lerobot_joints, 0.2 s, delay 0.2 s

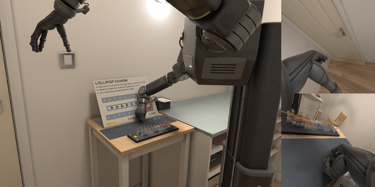R joints -5 56 -12 61 104 -71 -109, 308 -472 5, -7 2 -100, 28 96 0, 0, tips 15 35 91, 18 44 92, 5 36 57, -8 34 51, -18 33 47. L joints 124 28 -112 98 83 -67 72, 568 70 461, 0 0 -100, -100 0 0, 81, tips 13 10 103, 18 -89 104, 3 -89 105, -11 -90 102, -24 -88 86. Torso joints 859. Base. Camera 238 682 466, 7 -97 -23, -100 -8 1
{"right_j1.pos": -5.3, "right_j2.pos": 55.8, "right_j3.pos": -12.5, "right_j4.pos": 60.8, "right_j5.pos": 104.3, "right_j6.pos": -71.2, "right_j7.pos": -109.3, "right_grip.pos": 0, "right_thumb_x.pos": 15.5, "right_thumb_y.pos": 35.3, "right_thumb_z.pos": 91.0, "right_index_x.pos": 17.6, "right_index_y.pos": 43.6, "right_index_z.pos": 92.1, "right_middle_x.pos": 5.4, "right_middle_y.pos": 36.4, "right_middle_z.pos": 56.9, "right_ring_x.pos": -8.2, "right_ring_y.pos": 33.6, "right_ring_z.pos": 51.5, "right_little_x.pos": -17.9, "right_little_y.pos": 32.9, "right_little_z.pos": 46.7, "left_j1.pos": 123.6, "left_j2.pos": 27.9, "left_j3.pos": -112.1, "left_j4.pos": 98.4, "left_j5.pos": 83.1, "left_j6.pos": -67.1, "left_j7.pos": 72.5, "left_grip.pos": 100, "left_thumb_x.pos": 12.6, "left_thumb_y.pos": 10.3, "left_thumb_z.pos": 103.3, "left_index_x.pos": 17.7, "left_index_y.pos": -89.0, "left_index_z.pos": 104.3, "left_middle_x.pos": 3.3, "left_middle_y.pos": -89.5, "left_middle_z.pos": 105.3, "left_ring_x.pos": -10.5, "left_ring_y.pos": -90.1, "left_ring_z.pos": 102.1, "left_little_x.pos": -23.6, "left_little_y.pos": -87.9, "left_little_z.pos": 85.7, "t1.pos": 858.7, "forward.pos": 0.0, "left.pos": 0.0, "turn_left.pos": 0.0}

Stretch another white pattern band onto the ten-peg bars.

{"right_j1.pos": -6.5, "right_j2.pos": 58.0, "right_j3.pos": -13.9, "right_j4.pos": 64.3, "right_j5.pos": 106.6, "right_j6.pos": -69.3, "right_j7.pos": -107.3, "right_grip.pos": 0, "right_thumb_x.pos": 15.6, "right_thumb_y.pos": 40.7, "right_thumb_z.pos": 87.6, "right_index_x.pos": 17.4, "right_index_y.pos": 38.0, "right_index_z.pos": 88.7, "right_middle_x.pos": 5.4, "right_middle_y.pos": 37.4, "right_middle_z.pos": 54.4, "right_ring_x.pos": -8.2, "right_ring_y.pos": 34.6, "right_ring_z.pos": 48.8, "right_little_x.pos": -17.8, "right_little_y.pos": 33.9, "right_little_z.pos": 44.0, "left_j1.pos": 123.6, "left_j2.pos": 27.9, "left_j3.pos": -112.1, "left_j4.pos": 98.4, "left_j5.pos": 83.0, "left_j6.pos": -67.1, "left_j7.pos": 72.5, "left_grip.pos": 100, "left_thumb_x.pos": 12.6, "left_thumb_y.pos": 10.3, "left_thumb_z.pos": 103.3, "left_index_x.pos": 17.7, "left_index_y.pos": -89.0, "left_index_z.pos": 104.3, "left_middle_x.pos": 3.3, "left_middle_y.pos": -89.5, "left_middle_z.pos": 105.3, "left_ring_x.pos": -10.5, "left_ring_y.pos": -90.1, "left_ring_z.pos": 102.1, "left_little_x.pos": -23.6, "left_little_y.pos": -87.9, "left_little_z.pos": 85.7, "t1.pos": 859.0, "forward.pos": 0.0, "left.pos": 0.1, "turn_left.pos": 0.0}
